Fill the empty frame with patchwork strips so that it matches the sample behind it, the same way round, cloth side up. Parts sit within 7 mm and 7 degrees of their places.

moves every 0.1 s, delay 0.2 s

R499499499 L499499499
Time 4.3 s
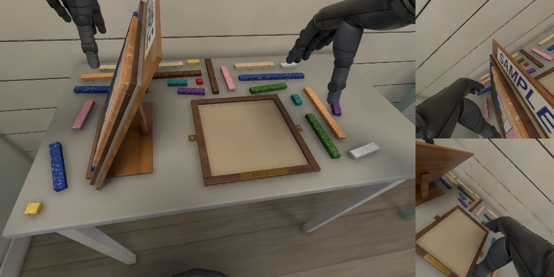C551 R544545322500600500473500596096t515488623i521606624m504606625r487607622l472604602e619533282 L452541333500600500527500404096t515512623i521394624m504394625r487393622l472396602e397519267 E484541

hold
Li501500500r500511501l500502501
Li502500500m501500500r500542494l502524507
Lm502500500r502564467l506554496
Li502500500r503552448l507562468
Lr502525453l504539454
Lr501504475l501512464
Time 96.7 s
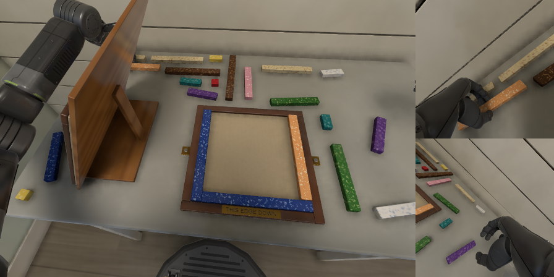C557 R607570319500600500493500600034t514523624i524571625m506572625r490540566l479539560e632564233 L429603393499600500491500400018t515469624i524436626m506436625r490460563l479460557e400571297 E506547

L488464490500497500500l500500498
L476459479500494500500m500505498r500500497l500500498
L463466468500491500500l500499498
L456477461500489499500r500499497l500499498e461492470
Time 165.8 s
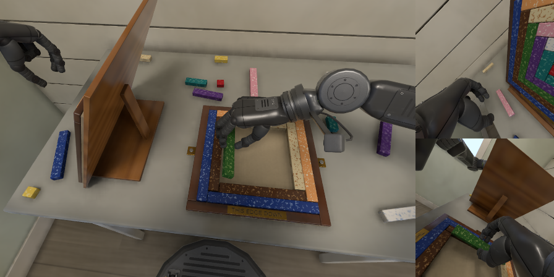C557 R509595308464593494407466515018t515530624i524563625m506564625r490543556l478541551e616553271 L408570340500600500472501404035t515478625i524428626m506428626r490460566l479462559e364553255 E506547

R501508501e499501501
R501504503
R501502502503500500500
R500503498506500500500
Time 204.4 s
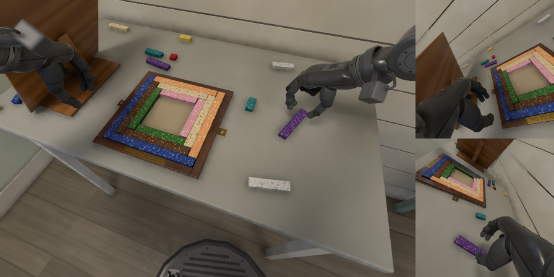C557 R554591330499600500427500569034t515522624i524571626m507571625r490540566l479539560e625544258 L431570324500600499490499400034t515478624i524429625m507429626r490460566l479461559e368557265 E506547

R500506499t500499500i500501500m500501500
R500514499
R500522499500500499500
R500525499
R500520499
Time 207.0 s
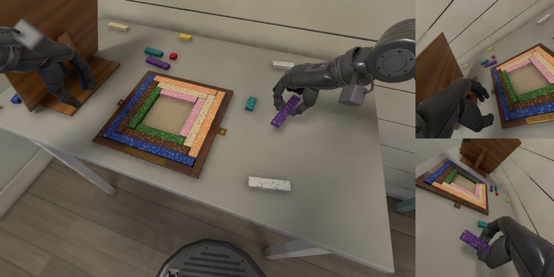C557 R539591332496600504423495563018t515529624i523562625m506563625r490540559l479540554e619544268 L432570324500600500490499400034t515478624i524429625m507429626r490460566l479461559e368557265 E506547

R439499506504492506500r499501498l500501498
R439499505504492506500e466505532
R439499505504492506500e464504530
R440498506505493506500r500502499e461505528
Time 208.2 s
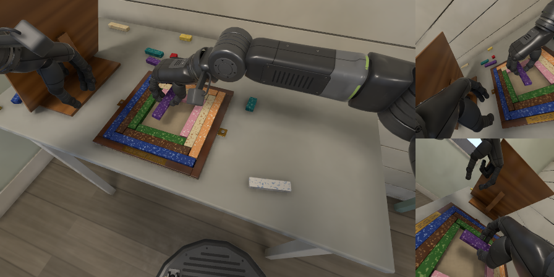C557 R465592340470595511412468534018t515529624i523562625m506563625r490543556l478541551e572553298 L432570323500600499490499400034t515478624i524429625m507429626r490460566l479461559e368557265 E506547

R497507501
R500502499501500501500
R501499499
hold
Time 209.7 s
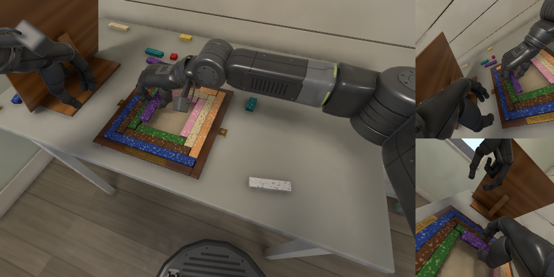C557 R460596341468594512412466532018t515529624i523562625m506563625r490543556l478541551e569557299 L432570323500600499490499400034t515478624i524429625m507429626r490460566l479461559e368557265 E506547

R501508499
R501505499
R501503499
hold
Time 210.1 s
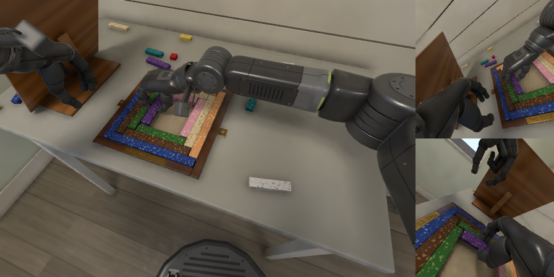C557 R460600341468594512412466533018t515529624i523562625m506563625r490543556l478541551e569559298 L432570323500600499490499400034t515478624i524429625m507429626r490460566l479461559e368557265 E506547

hold
Rt502511497
Rt502508499i499495499m500496499
R501498499t501503500i500498500m500499500
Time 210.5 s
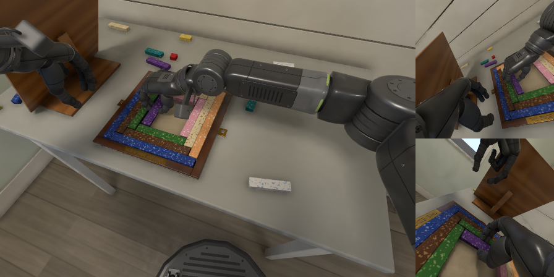C557 R460601341468594512412466533018t515529624i523562625m506563625r490543556l478541551e569560298 L432570323500600499490499400034t515478624i524429625m507429626r490460566l479461559e368557265 E506547

R501497499t500499500i500501500m500501500
Ri500501500m500502500
R500497499t500498500i500502500m500502500
R497498500t500498500i500503500m500503500
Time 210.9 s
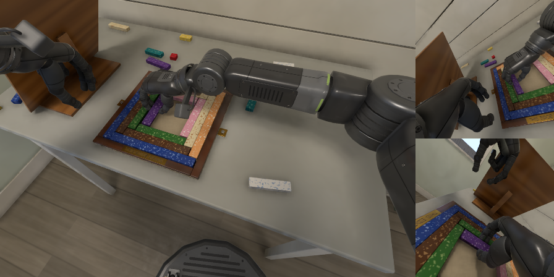C557 R460601341468594512412466533021t515528624i524563625m506564625r490543556l478541551e569559299 L432570323500600499490499400034t515478624i524429625m507429626r490460566l479461559e368557265 E506547

R494498501t500495500i500507500m500506500r500499501l500499501
R493499502t500496500m500506500r500499502l501498503
R494499502r500498506l501498505
Ri500502500r500499504
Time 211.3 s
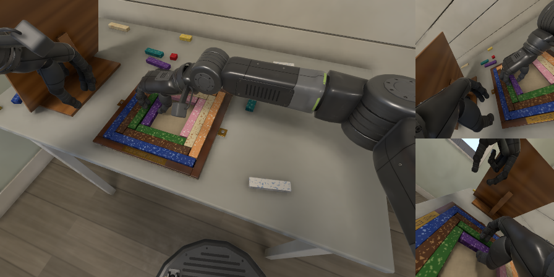C557 R458600342468594512412466533031t515524624i523569625m506569625r490542557l478540552e566559299 L432570323500600499490499400034t515478624i524429625m507429626r490460566l479461559e368557265 E506547

Rr500498506
R502497499r500499505l500500502
R503495498
R503487498l500500502
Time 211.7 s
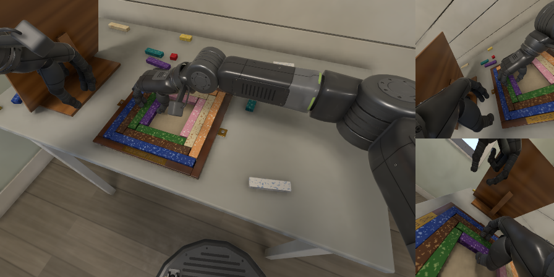C557 R457600342468594511412466533034t515522624i524571626m506571625r490540563l479539556e565559299 L432570323500600499490499400034t515478624i524429625m507429626r490460566l479461559e368557265 E506547

R505479498500501500500r500500501e505485501
R515472495499505499500r500500501l500500502
R529470491499509498500 L503499500
R545475486499513497500 L510500503500501500500
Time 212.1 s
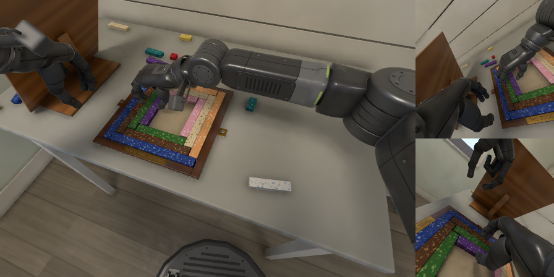C557 R460593342469594512412467535034t515523624i524571626m506571625r490540566l478539558e569554299 L432570323500600499490499400034t515478624i524429625m507429626r490460566l479461559e369557265 E506547

R557483482498517496500 L520502509500503500500
R563488481497519496500 L535506517500505500500
R564489481496520496500e548488477 L546509524500506500500
R563490481496520496500e544487475 L551511528500506500500
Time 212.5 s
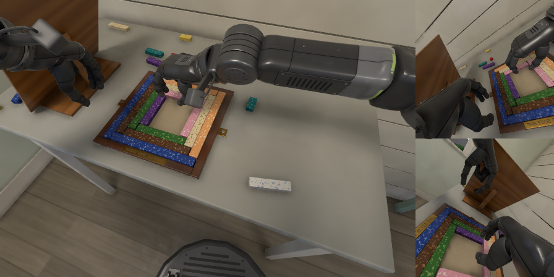C557 R481585336476596516421472554034t515523624i524571626m506571625r490540566l478539559e588546294 L439571328500600499486499401034t515478624i524429625m507429626r490460566l479461559e374561274 E506547

R563489481496520496500e542487472 L551511530501507500500
R562489481496519496500e539489470 L547512534501508500500
R562488481495519496500e539488466 L542513540501508500500
R563489481494519496500 L533515547501509500500
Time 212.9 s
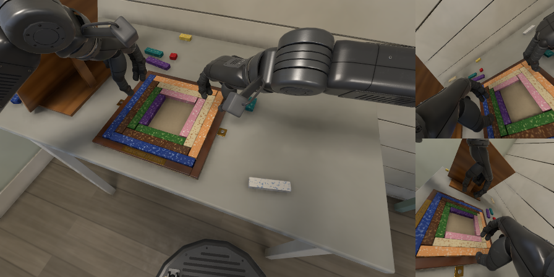C557 R506581328486598517439478576034t515523624i524571626m506571625r490540566l478539559e605541281 L459576340500600499476499403034t515478624i524429625m507429626r490460566l479461559e390567291 E506547

R564489481495519496500 L523515552501509500500
R563490481495519497500 L511516555501509500500
R563489481494519497500e529493455 L501515558501509499500
R563489482494520497500 L490515558501509499500
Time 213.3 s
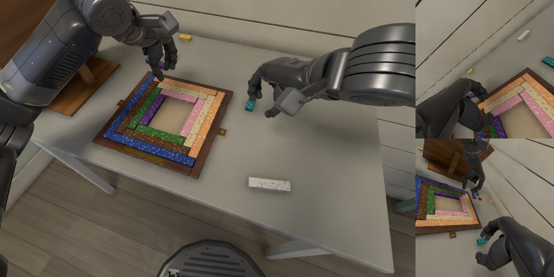C557 R536577320494599513464486592034t515523624i524571626m506571625r490540566l478539559e620539265 L470584364499600498463498407034t515478624i524429625m507429626r490460566l479461559e402569299 E506547

R562489482494519498500 L483513554502508499500
R562490482494519498500 L481511546502507500500
R562489482494519499500 L481508539502505500500
R555490484494517499500 L486505527502504499500
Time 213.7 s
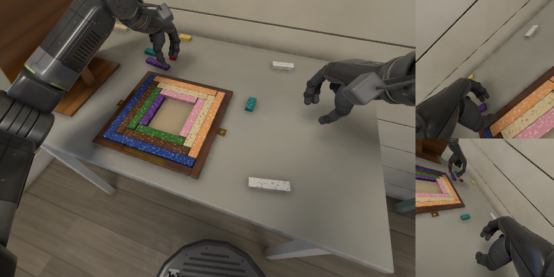C557 R559573313498600507487493599034t515523624i524571626m506571625r490540566l478539559e630539245 L465589383499600498453498412034t515478624i524429625m507429626r490460566l479461559e410567304 E506547

R547492486495514499500 L489503517
R533494490497510499500 L493500508501501500500
R522495493498507500500
R510497497
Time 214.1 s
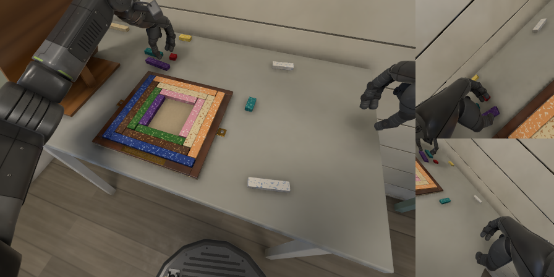C557 R578570308499600501508499600034t515523624i524571626m506571625r490540566l478539559e633541231 L461591391500600499450499413034t515478624i524429625m507429626r490460566l479461559e414566306 E506547

hold
hold
hold
hold
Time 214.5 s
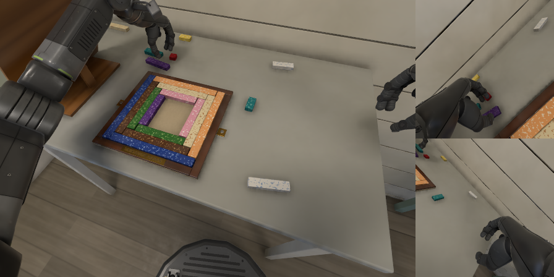C557 R581570307499600500511500599034t515523624i524571626m506571625r490540566l478539559e634542229 L461591392500600500450500414034t515478624i524429625m507429626r490460566l479461559e414566306 E506547

hold
R498498499
hold
R498499499
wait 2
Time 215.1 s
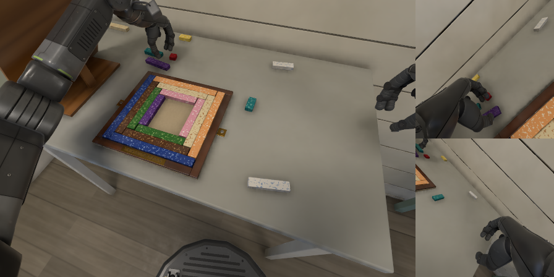C557 R580570307499600500511500599034t515523624i524571626m506571625r490540566l478539559e634541229 L461591392500600500450500413034t515478624i524429625m507429626r490460566l479461559e414566305 E506547

hold
L496503501
L493508503
L488515505
L485520507
L484520508
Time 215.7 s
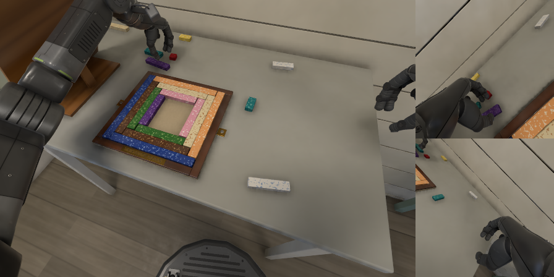C557 R580570307499600500511500599034t515523624i524571626m506571625r490540566l478539559e634541229 L458594393500600500450499414034t515478624i524429625m507429626r490460566l479461559e413567305 E506547

L486517507
L490511505501500499500
L494506502
L497502501
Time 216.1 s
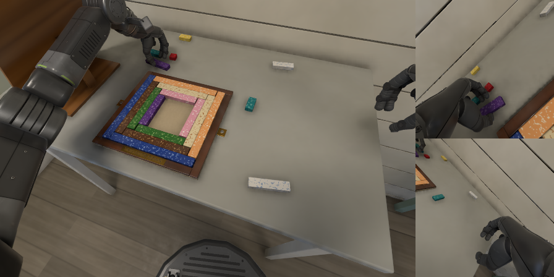C557 R580570307499600500511500599034t515523624i524571626m506571625r490540566l478539559e634541229 L453602396500600500450500414034t515478624i524429625m507429626r490460566l479461559e414569305 E506547

hold
L499499499
hold
Lt500497500i500502500m500504500
L500499499t500492500i500508500m500506499
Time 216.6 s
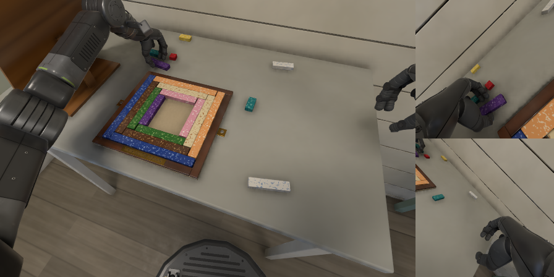C557 R580570307499600500511500599034t515523624i524571626m506571625r490540566l478539559e634541229 L452603396500600500450500413034t515478624i524429625m507429626r490460566l479461559e413569304 E506547

L500500499500500501500t500489500i500511500
Lt500496500i500504500m500506500e500496501
Lt500496500i500504500
Lt500501500i499500500m500504501
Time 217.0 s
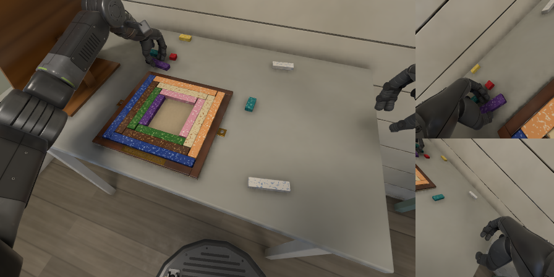C557 R580570307499600500511500599034t515523624i524571626m506571625r490540566l478539559e634541229 L452603396500600500450500413020t515470625i524436626m507434625r490460566l479461559e413569304 E506547

Lt500495499i499503499m500500499
Lt501491497i499505498m499502498r500499498l500499498
L501498498t501486496i499506498m499503497r500500497l501500497
L505491495t501488497m499504498
L511482491r500500497l501500497
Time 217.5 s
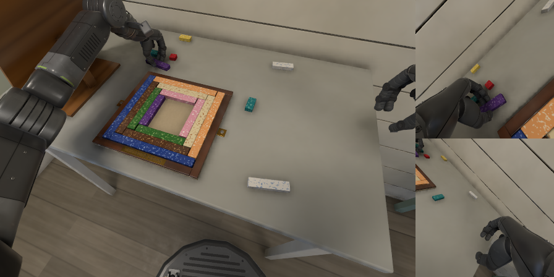C557 R580570307499600500511500599034t515523624i524571626m506571625r490540566l478539559e634542229 L452603397499600500450500413018t515470624i524437625m506436625r490460565l479461558e413569305 E506547

L520471483498499501500r500500497
L527467473496498502500l500500498
L528475459492496504500r500500497l500500498
L523489448489494506500
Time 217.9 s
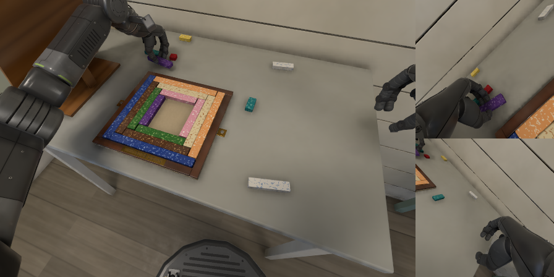C557 R580570307499600500511500599034t515523624i524571626m506571625r490540566l478539559e634541229 L458595392499600498451498413017t514469624i523437625m506436625r490460561l479461555e413566305 E506547

L515498442488494506500
L508500439489495505500r500499498l500499498e485504493
L503500438491495503500e481504490
L501500437491496503500
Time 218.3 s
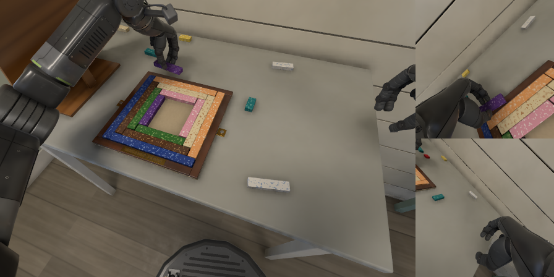C557 R580570307499600500511500599034t515523624i524571626m506571625r490540566l478539559e634542229 L467591370492599485458483411017t514469624i523437625m506436625r490460559l479461553e408567303 E506547

L500500438492496503500r499499499l500499499
L499501440492497503500
L498505447493497502500e483498491
L498507457494498501500t501490497r500498499l500499500e484495492
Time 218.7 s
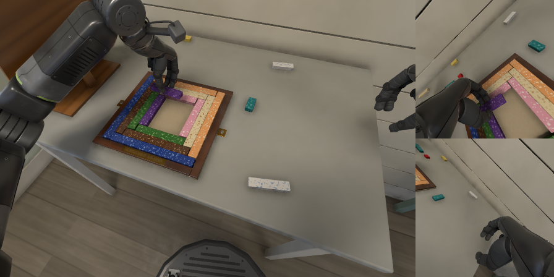C557 R580570307499600500511500599034t515523624i524571626m506571625r490540566l478539559e634542230 L468591345489596475464472411017t514469624i523437625m506436625r490459557l478459551e401570299 E506547

L499510472496499501500e490499494
L500510484
L500507493
L499502497499500500500
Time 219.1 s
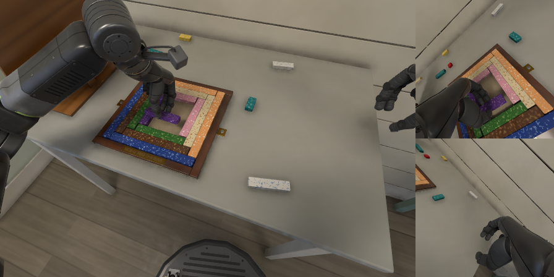C557 R580570307499600500511500599034t515523624i524571626m506571625r490540566l478539559e634541230 L467594330488594469467466412017t514469624i523437625m506436625r490457556l478458551e397569296 E506547

hold
L499499500
hold
L499503500500499500500
